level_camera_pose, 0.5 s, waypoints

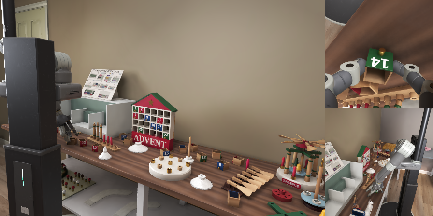R -620 478 1379, 40 92 -2, -17 9 98, 37, tips 0 -31 175, 30 108 170, 0 29 178, -30 105 172. Base. Camera 517, 1 16 99, 100 -5 0
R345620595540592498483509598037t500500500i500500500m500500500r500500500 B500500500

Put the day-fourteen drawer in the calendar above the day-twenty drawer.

R348602596540592499483508598023t500529488i500489506m500453476r500503498
